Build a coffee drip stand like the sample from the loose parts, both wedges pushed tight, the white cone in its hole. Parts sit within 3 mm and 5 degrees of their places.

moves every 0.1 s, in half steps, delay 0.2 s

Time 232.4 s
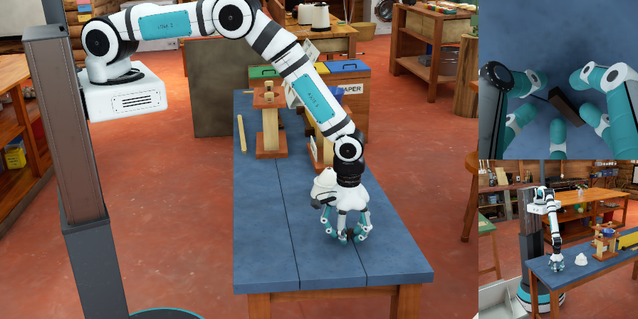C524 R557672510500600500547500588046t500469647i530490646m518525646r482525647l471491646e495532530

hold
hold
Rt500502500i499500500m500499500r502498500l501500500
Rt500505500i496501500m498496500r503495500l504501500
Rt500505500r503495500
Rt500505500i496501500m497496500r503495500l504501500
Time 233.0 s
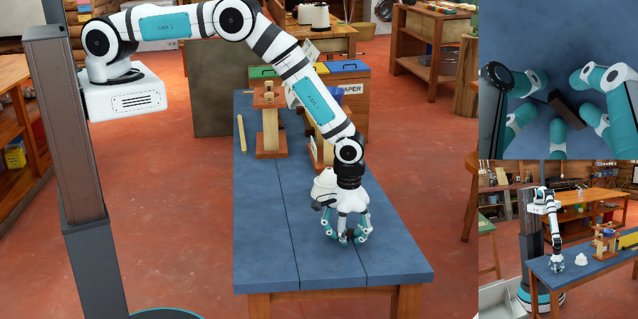C524 R557673510500600500548500588043t500471647i529491646m518524646r483523647l472491646e495532530

Rt500505500i496501500m497496500r504495500l504501500
Rt500505500i496502500r504495500l504501500
Rt500505500i496502500m497496500r504495499l504501500
Rt500505500i496502500m497496500r504495499l504502500
Rt500505500i495501500m499500500r501499499l504502500
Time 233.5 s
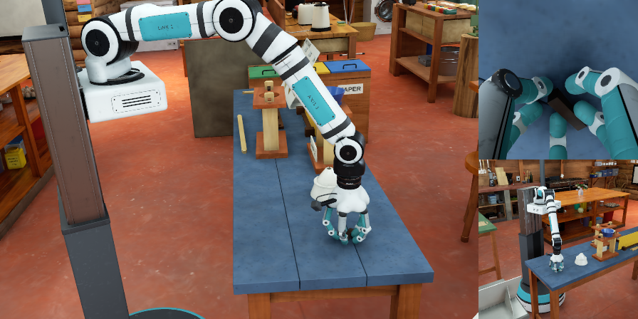C524 R557673510500600500548500588027t500479647i523493647m514519647r488516647l478493646e495532530

Rt500501500i495501500m500501500l504502500
Ri495501500l505501500
Ri495502500l505501500
Ri495502500l505501500
Ri495502500l505502500
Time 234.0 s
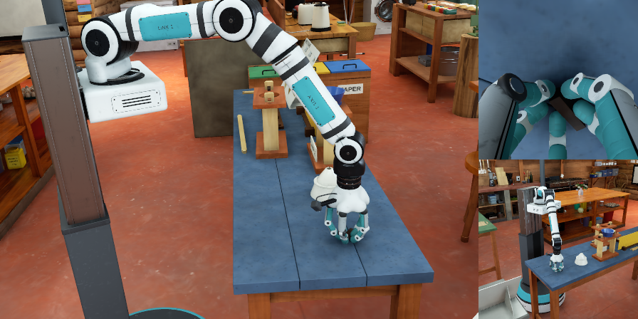C524 R557673510500600500548500588025t500481647i516495647m514519647r488515646l483495647e495532530

Ri494502500l505502500
Ri494502500r501500500l505502500
R498500500t500502499i497501498m498498499r501499499l502501498
Rt500505498i494502495m495495497r504495497l506502496
hold
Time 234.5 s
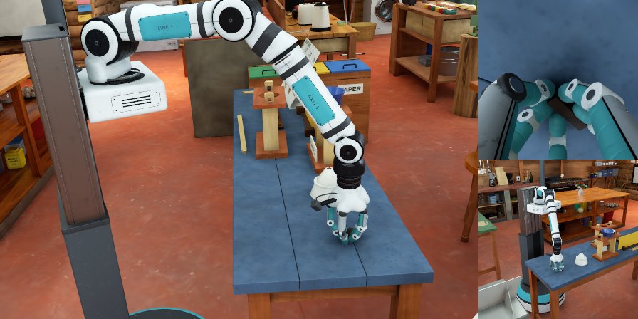C524 R557673510500600500548500588026t500481647i512496648m514519647r488516647l487497648e495532530

Rm496496498r504496498
R498494500t500502499i494500497m497498499l505500497
R496472502r504499498
R497450508l506500497
R495434529500498498500i494499498r504499499
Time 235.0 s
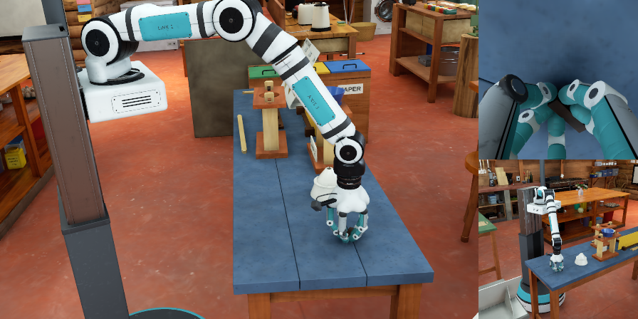C524 R557671510500600500548500588020t500484646i512497646m513516646r488513646l488497646e494530531

R489430553500494496500m497499499
R486434574499492494500
R483444586499492492500
R479452593499492492500i494499497r505499498l506499497
R478458595499490492500
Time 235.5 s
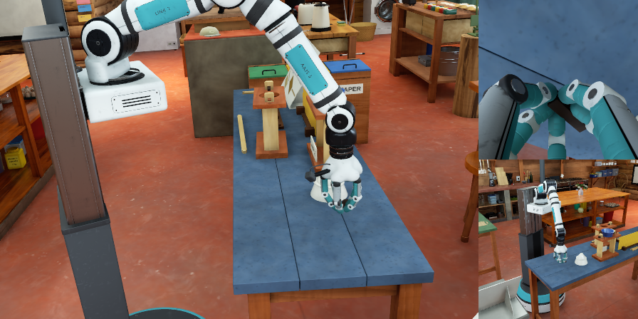C524 R555654526505600499543498590020t500484646i512497647m513516646r488513646l488497646e491511540

R476460595499490492500
R476460595501490494500
R474460595501490494500i494498497m496500499l506498498
R472460595501490494500
R470462594502490496500
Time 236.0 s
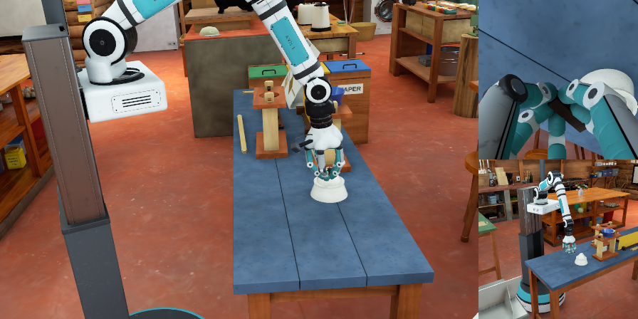C524 R549643552512599499534496594020t500484646i512497647m513515646r489513646l488497646e486496555

R469462592502490498500
R469462592502490500500
R467460592502490502500
R463460592502490502500
R463462590500490504500
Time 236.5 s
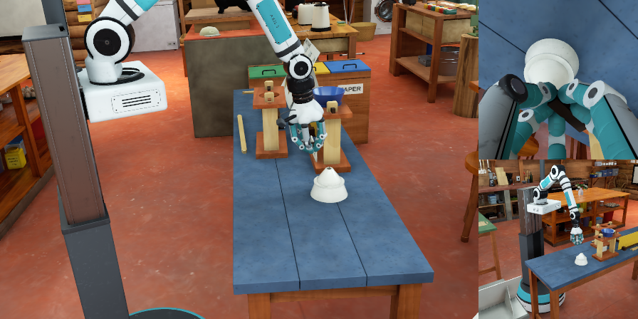C524 R541633578514599501525495597020t500484646i512496646m513515646r489513646l488497647e477485568

R461462589501490506500m495501499r505500499l506498497
R463462588501490506500
R461462589501490506500
R459462589499490508500
R459464589499492508500
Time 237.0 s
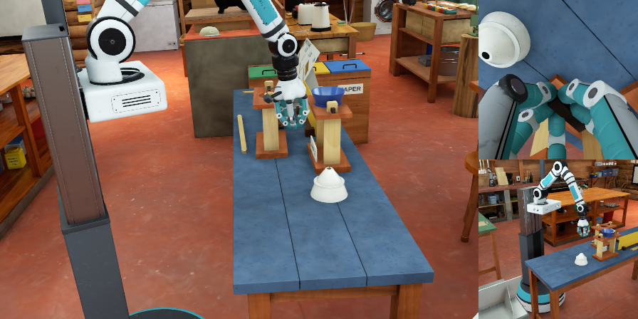C524 R531623604510599502516496599020t500484646i512496646m513516646r488513646l488497646e468479580

R459466589499492508500
R459470589499490508500
R461478589499490508500
R468492582499494506500
R475504571501496506500
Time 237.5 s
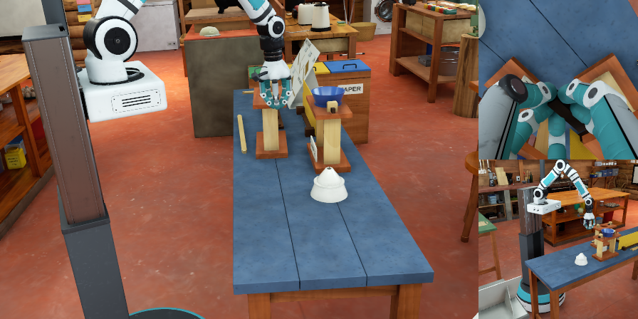C524 R520615629503600500508500600020t500484646i512496646m513516646r488513646l488497646e460477590

R485516554
R494522537
R498514518
hold
hold
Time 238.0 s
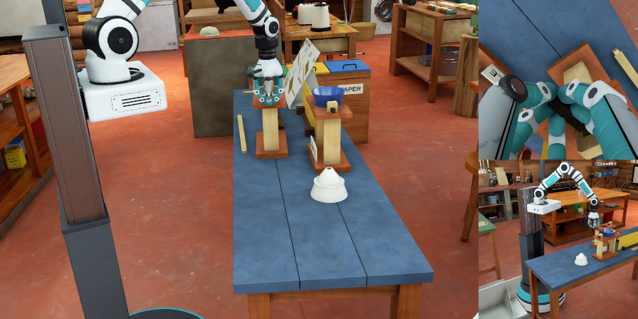C524 R517618643500600500506500600020t500484646i512496646m513516646r488513646l488497646e461482598

hold
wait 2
R500500496
R501500494
hold
hold
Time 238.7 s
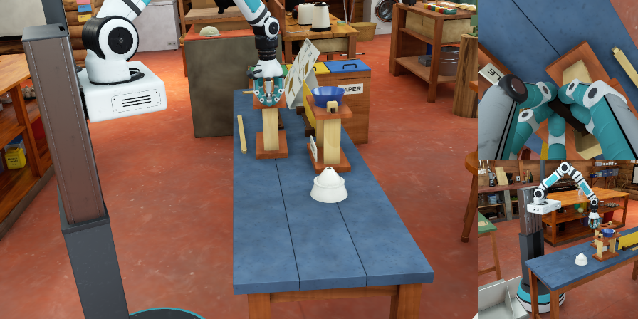C524 R517619643500600500506500600020t500484646i512496646m513516646r488513646l488497646e461482598

hold
R498498498498500498500
R496498502496502496500
R496498504
R498498502498502498500
R498498502496502496500
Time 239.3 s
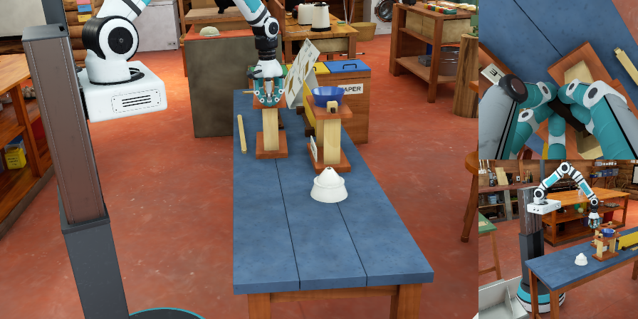C524 R517619643502600498507502600020t500484646i512496646m513516646r488513646l488497646e461483599

R498498502496502496500
R498500504498502498500
R500500502
R500498502
R498496502
